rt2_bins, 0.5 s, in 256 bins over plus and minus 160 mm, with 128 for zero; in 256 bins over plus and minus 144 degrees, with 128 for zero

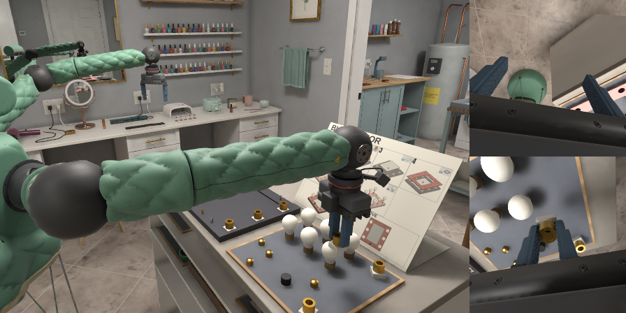R 105 -1030 126, -1 -1 -100, -73 -69 1, 24. L 884 -81 249, 0 0 -100, 0 -100 0, 110. Base. Camera -562 -1033 552, 88 32 -35, 34 -94 -2

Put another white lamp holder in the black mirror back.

0 173 211 121 128 128 130 221 128 128 128 128 128 128 0 128 128 128
